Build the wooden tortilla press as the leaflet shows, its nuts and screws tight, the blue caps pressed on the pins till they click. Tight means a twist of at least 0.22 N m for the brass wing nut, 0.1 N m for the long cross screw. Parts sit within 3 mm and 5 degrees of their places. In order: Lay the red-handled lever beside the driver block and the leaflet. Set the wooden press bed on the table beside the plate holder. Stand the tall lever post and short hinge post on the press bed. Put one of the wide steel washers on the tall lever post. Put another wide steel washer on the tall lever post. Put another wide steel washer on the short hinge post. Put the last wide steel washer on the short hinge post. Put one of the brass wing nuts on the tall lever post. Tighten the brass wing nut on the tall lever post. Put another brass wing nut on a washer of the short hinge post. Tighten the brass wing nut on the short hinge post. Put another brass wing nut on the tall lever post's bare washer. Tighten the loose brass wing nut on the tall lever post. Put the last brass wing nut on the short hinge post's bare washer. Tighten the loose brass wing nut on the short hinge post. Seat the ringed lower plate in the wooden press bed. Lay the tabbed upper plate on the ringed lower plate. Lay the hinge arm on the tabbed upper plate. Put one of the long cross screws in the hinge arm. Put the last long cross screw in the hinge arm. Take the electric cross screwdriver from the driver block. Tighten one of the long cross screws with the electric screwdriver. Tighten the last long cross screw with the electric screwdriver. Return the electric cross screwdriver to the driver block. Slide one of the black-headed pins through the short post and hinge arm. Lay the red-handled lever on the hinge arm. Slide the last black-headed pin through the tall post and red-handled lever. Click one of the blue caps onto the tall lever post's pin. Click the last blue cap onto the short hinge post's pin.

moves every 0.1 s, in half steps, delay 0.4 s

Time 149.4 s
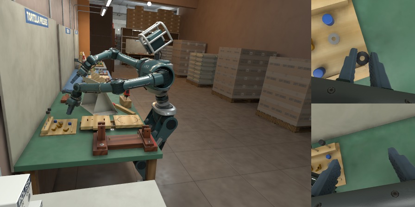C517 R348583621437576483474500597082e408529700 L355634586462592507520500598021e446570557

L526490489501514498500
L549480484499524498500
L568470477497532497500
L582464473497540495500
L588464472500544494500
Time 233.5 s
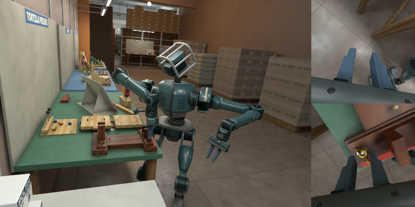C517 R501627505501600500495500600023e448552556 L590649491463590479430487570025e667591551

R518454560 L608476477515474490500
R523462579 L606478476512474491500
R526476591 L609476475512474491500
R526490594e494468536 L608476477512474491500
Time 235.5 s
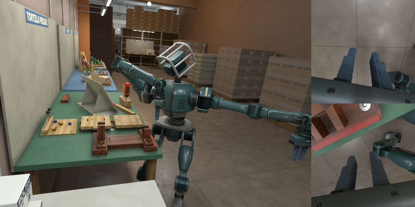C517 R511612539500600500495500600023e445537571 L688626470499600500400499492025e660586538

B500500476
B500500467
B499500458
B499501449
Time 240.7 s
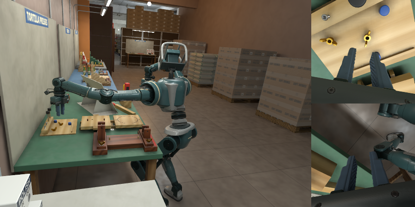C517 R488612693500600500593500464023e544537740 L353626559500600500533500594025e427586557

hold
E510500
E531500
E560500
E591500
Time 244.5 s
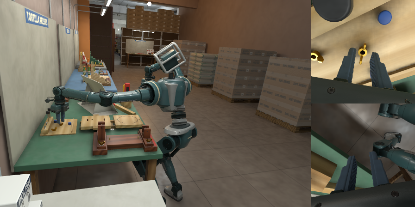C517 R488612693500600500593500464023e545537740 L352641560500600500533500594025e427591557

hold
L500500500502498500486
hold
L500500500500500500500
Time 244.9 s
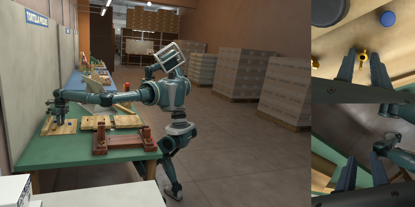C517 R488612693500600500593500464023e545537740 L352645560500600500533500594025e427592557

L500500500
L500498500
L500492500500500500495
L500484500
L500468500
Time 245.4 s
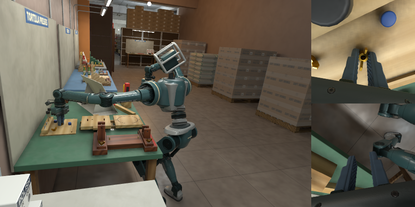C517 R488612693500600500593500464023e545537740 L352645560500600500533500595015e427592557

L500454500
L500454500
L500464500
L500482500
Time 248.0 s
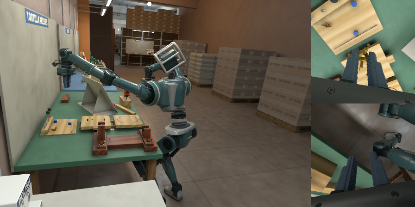C517 R488612693500600500593500464023e544537740 L360579574500600501542499591015e427559567

L568500581500520498500e517502468
L572502582502522498500e513502475
L574502578502524498500
L575502576500524498500
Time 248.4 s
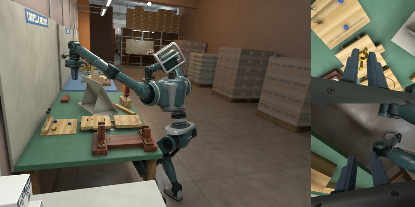C517 R488612693500600500593500464023e544537740 L370570587499600500551501586015e433548567

L579502576500524500500
L579500571500526500500
L583500569502528498500e494506503
L586500565502528498500e491504509
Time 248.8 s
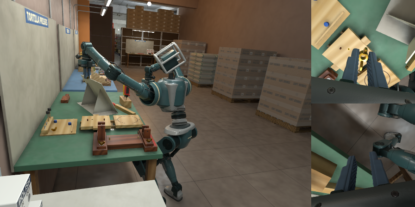C517 R488612693500600500593500464023e545537740 L385570604500600500565500576015e437548561

L588502563500530498500e497492512
L588500559500532500500e503482514
L583500553500530500500
L570500545502526498500
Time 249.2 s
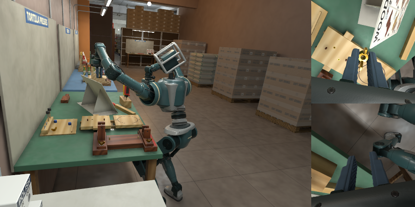C517 R488612693500600500593500464023e545537740 L402570619500600500578500562015e437548561

L551500533502520498500
L530500519500514498500
L513500507500506500500
hold
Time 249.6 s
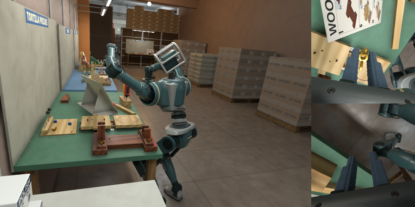C517 R488612693500600500593500464023e544537740 L420570631500600499590501543015e437545564

hold
hold
hold
B500500503
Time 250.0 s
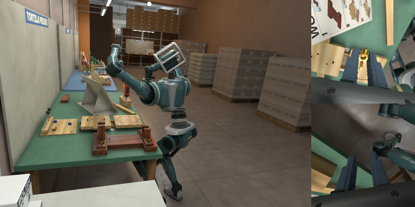C517 R488612693500600500593500464023e544537740 L426570634500600500593500536015e437543566

B500500515
B500500531
B500500547
B500500559
B500500566
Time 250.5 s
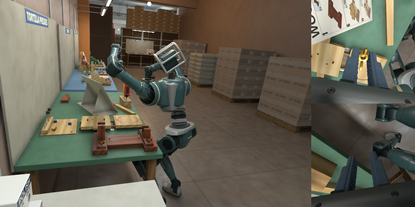C517 R488612693500600500593500464023e544537740 L426570634500600500593500537015e437544566

B500500568
B500500565
B500500558
B500500545
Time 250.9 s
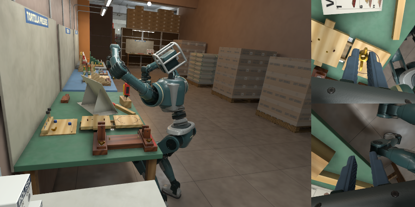C517 R480612684500600500598500479023e531537740 L427570617500600500586500550015e447544553

B501500529
B501501514
B500504509
B500511519
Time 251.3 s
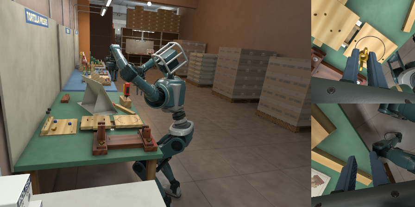C517 R471612672500600500600500497023e510537736 L432570596500600500576500565015e464544537

B501518535
L497502496 B502525549
B502530557
B501532562
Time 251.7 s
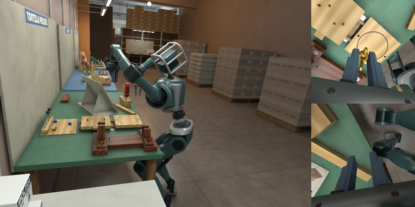C517 R469612668500600500600500502023e503537734 L433570590500600500572500569015e469544532

B501532562
B501530559
B502526552
B501521541
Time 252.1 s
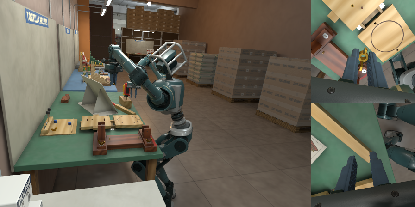C517 R460612646500600500599500517023e487537719 L437570564500600500561500579015e480544514

B501515529
B500507514
hold
hold
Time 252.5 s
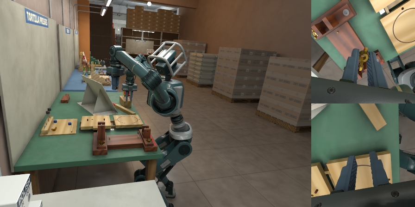C517 R455612621500600500594500533023e469537696 L446570536500600500547500588015e498544493

hold
hold
E499500
E486500
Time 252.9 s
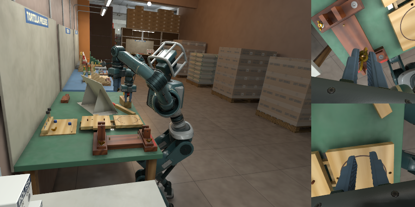C517 R455612616500600500593500537023e464537688 L449570530500600500544500590015e504544487

E459500
E425500
E395500
E377500
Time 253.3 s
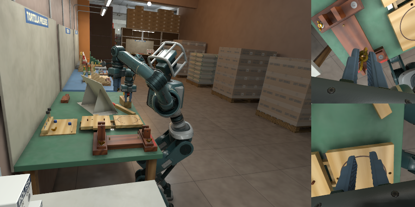C517 R455612616500600500593500537023e464537689 L449570530500600500544500590015e504544488

E375500
E391500
E423500
hold
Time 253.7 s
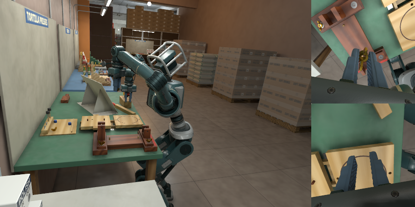C517 R455612616500600500593500537023e464537688 L449570530500600500544500590015e504544488

hold
hold
hold
hold
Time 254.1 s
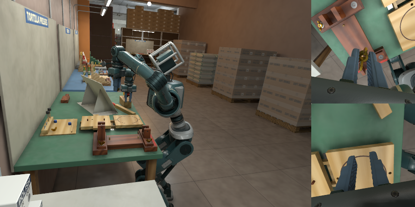C517 R455612616500600500593500537023e464537688 L449570530500600500544500590015e504544488

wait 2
L496510500500490500500
L490522498500478500500
L480540495500462500500
L472556493500448500500
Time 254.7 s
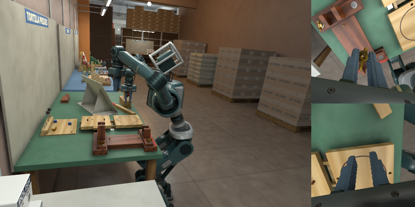C517 R455612616500600500593500537023e464537688 L449570530500600500544500590015e504544488

L468568492502436500500e485524489
L466572492502432500500e483526489
L466574490500430500500e484520493
L464574490500428502500e482522495
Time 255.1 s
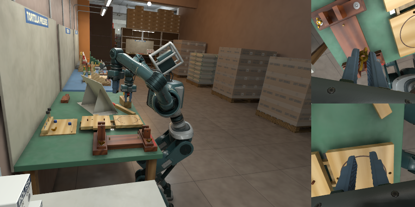C517 R455612616500600500593500537023e464537688 L447575530500600500529500596015e503545487

L464572492500430502500e478526493
L466574492502430500500e476526495
L466576492502430500500e476530495
L468574490500436500500e476532495
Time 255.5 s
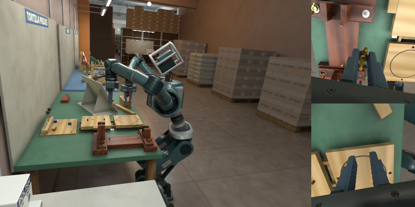C517 R455612616500600500593500537023e464537688 L439590528501600500480500598015e500549485

L474574493500450500500e478536493
L482570495500464502500e484534493
L492554500500482502500
L498536500500494500500
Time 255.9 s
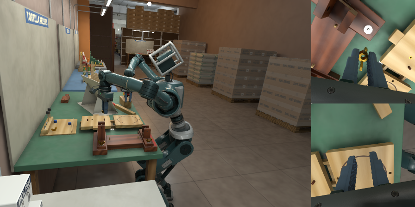C517 R455612616500600500593500537023e464537688 L432606526500600500434500575015e495555484

L500518500500498500500
hold
hold
L500500500
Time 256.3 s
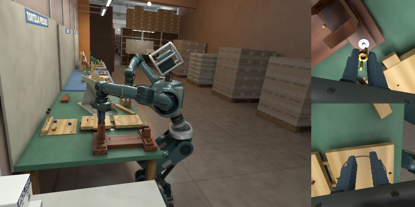C517 R455612616500600500593500537023e464537688 L428621525500600500416500554015e491561483

L500502500
L500510500
L500520502
L498530504502502500500
L498536504
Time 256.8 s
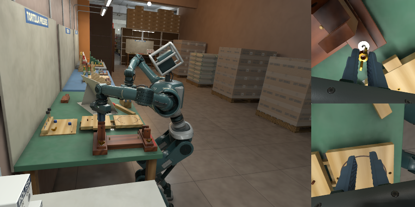C517 R455612616500600500593500537023e464537688 L428623525500600500415500553015e490562483

L500530502
L500518502
L500508502
hold
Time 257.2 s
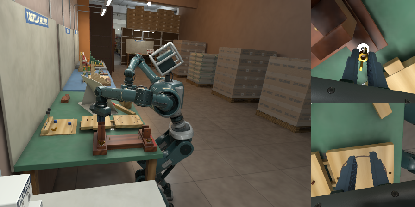C517 R455612616500600500593500537023e464537688 L428628525500600500416500554015e490563483

L500500500
hold
hold
L502504502500502498500
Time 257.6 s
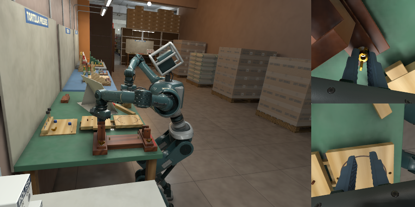C517 R455612616500600500593500537023e464537688 L428632526500600500416500554015e489565483

L502508504498502498500
L500510502
L500510500
L500500500
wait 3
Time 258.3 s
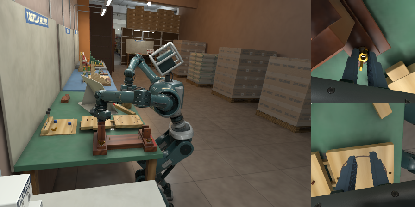C517 R455612616500600500593500537023e464537688 L428633526501600499416501555015e488565483

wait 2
L502500502500542500500
L502500502500584500500
L502500502500602500500
L500500502500604500500e500504498
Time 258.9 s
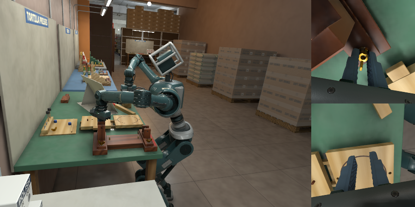C517 R455612616500600500593500537023e464537688 L428633526501600500416501555015e488565483

L500500502500606500500
L500500502500606500500
L500500502500604500500e502508496
L500500502500604502500
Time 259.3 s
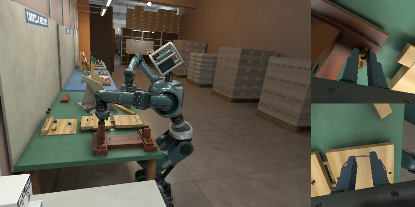C517 R455612616500600500593500537023e464537688 L428633526501600499460501591015e488567483

L500500502500606502500e502502498
L500500502500606500500
L502500504500606500500
L502500504500596500510
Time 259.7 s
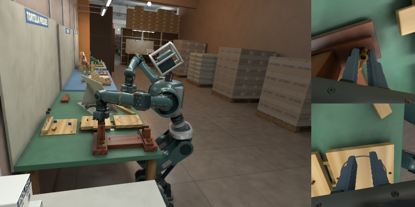C517 R455612616500600500593500537023e464537688 L428633526501600499535500594015e488568482

L502500504500560500506
L502500504500522500500
hold
L500500498502500500523
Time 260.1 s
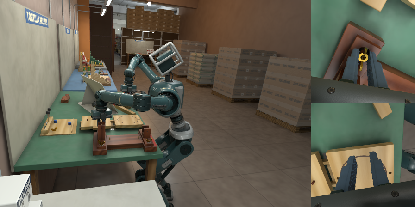C517 R455612616500600500593500537023e464537688 L428633526500600499590500543015e488569482

L502492500
L506484504500500500500
L515486525e498484506
L522494541
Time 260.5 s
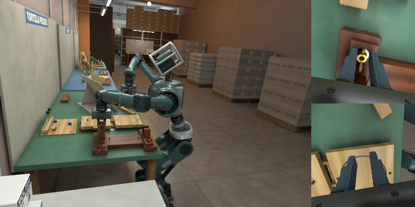C517 R455612616500600500593500537023e464537688 L428633527500600499596500526021e488570482

L517500531
hold
hold
hold
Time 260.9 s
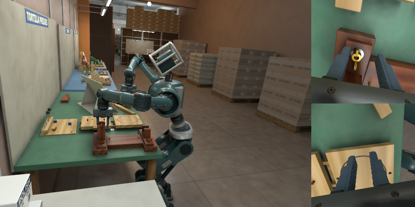C517 R455612616500600500593500537023e464537688 L431631530500600500597500526044e488569482

L516500509500500498500
L531500512500500496500
L538500492
L534500466
L519500445
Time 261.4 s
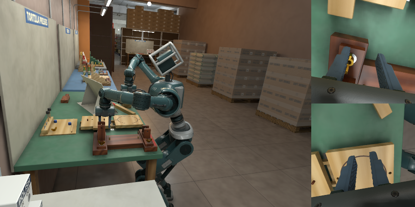C517 R455612616500600500593500537023e464537688 L432631532500600500597500526044e487568483

L501500442
L478502457
L463502480
L459502512
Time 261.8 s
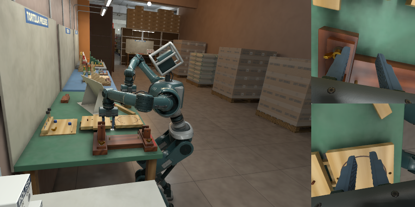C517 R455612616500600500593500537023e464537689 L438631531501600500597499526044e492570480

L464500538e455478526
L481500553e459478526
L497500558e469486521
L522502543e492492508
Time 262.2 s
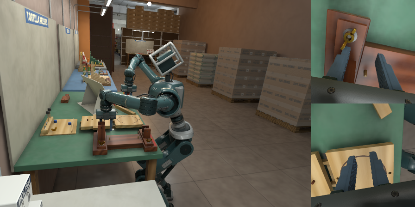C517 R455612616500600500593500537023e464537688 L435631522502600500597498526044e495572478

L537500520
L541500490
L536500464
L521500447
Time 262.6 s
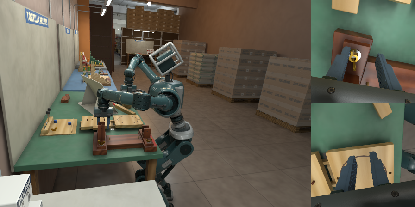C517 R455612616500600500593500537023e464537688 L431631531502600499596498526044e487568483

L503500442
L478500457
L463500480
L459502512
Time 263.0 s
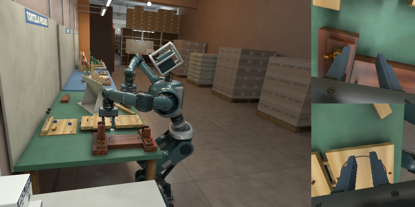C517 R455612616500600500593500537023e464537689 L438631531501600500597499526044e492569480

L462502536
L479502553e459478526
L499500558
L522500543
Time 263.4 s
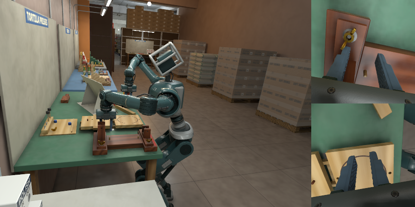C517 R455612616500600500593500537023e464537689 L435631522502600500597498526044e495571478

L537500520
L543500488
L538500462
L521500447
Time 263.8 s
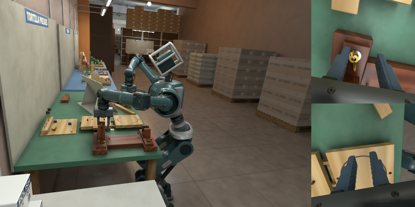C517 R455612616500600500593500537023e464537688 L431631531502600499596498526044e487568483

L501500442
L478502457
L463502480
L459502512
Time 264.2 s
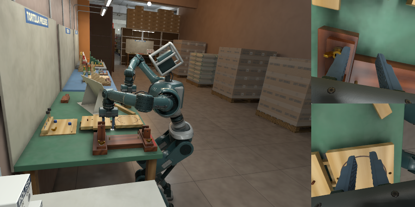C517 R455612616500600500593500537023e464537689 L438631531501600500597499526044e493570480

L462500536e455478526
L481502553e459478526
L499500558e469484521
L522500543e492494506
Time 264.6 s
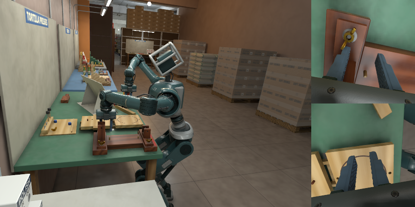C517 R455612616500600500593500537023e464537689 L435632522502600500597498526044e495572478

L535500520e512500493
L541500488e535508480
L538500464
L518500449
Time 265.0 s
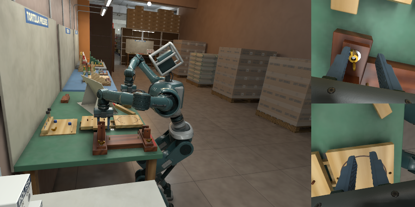C517 R455612616500600500593500537023e464537688 L431632531502600499596498526044e487568483

L501500444
L492500452
L488500463
L469500480
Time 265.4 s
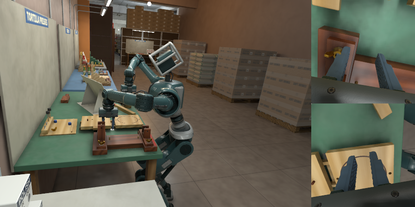C517 R455612616500600500593500537023e464537689 L438632531501600500597499526044e492569480

L452502498
L455502526
L470500545
L486500533
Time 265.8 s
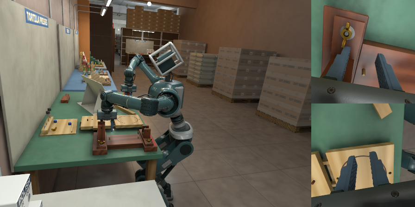C517 R455612616500600500593500537023e464537688 L437632521502600500597498526044e497572477

hold
hold
hold
L500504500500500500497e500494502
